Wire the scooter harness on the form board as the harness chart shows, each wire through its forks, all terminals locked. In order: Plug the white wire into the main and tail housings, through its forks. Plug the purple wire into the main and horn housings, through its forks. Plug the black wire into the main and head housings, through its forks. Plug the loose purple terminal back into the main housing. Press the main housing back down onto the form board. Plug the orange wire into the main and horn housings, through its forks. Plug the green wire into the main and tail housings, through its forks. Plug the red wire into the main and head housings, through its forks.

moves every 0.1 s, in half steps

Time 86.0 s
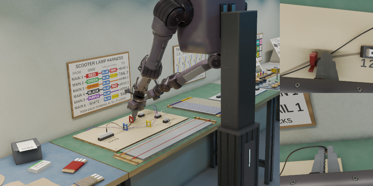C514 R499642788437553557568500574004e602570714 L482659738475594523567500574000e510567644

hold
hold
hold
hold
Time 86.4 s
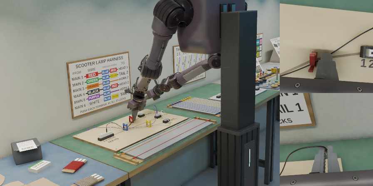C514 R499642788437553557568500574004e602570714 L482659738475594523567500574000e510567644

hold
R496484466494500492500 L504470494e488504486
R494470434488500484500 L504442491500502500500
R494466420484500481500 L500436482499506503500
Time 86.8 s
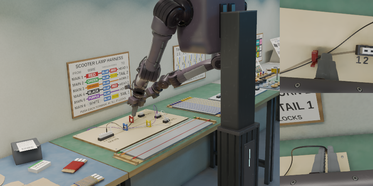C514 R498638779442561554568500574004e606571713 L483651737475594523568500573000e508569640

R494470420485500483500 L494442474497512504515
R491484428488500486500 L481452467496520504500
R489500434490500489500e493504490 L469462460492528506500
R489514443 L464474455490532507500
